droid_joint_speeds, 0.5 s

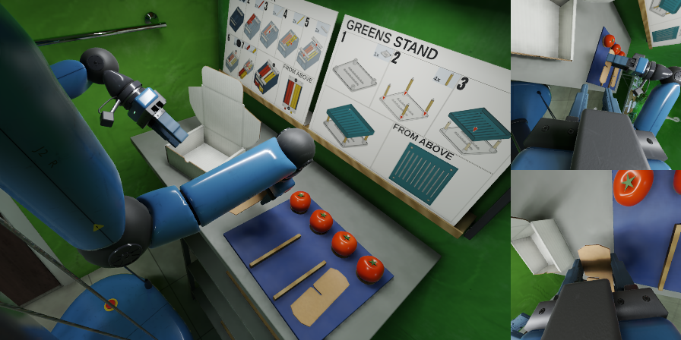R joints 13 2 97 25 -97 0, 470 -208 104, 13 41 -90, -13 -90 -42, 52. L joints -19 -18 125 36 -71 26, 377 -18 206, 32 -70 -64, -1 -68 73, 30. Torso joints 787. Base. Camera 75 -508 631, 57 46 -68, 68 -73 7

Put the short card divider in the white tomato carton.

[-0.09, -0.01, -0.05, 0.67, -0.02, 0.03, 0.48, -0.01, 0.01, -0.01, -0.01, 0.01, 0.01, 0.69, 0.000, 0.000, 0.000, 0.000]
